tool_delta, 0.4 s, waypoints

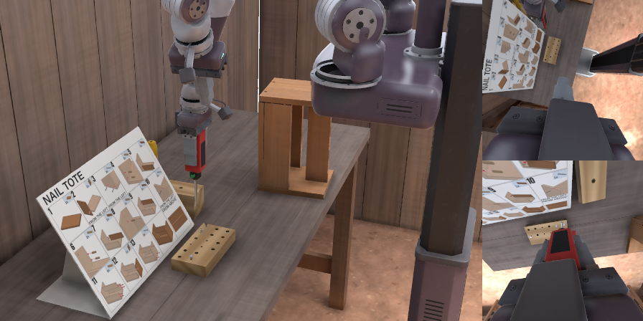R -111 675 1480, -1 100 1, 36 0 93, 46. L -67 426 1211, 12 90 41, 95 1 -30, 0. Base. Camera 1663, 0 42 91, 100 0 0

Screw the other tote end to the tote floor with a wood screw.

R478471525501499501490 L501500500500500499500 B500500500
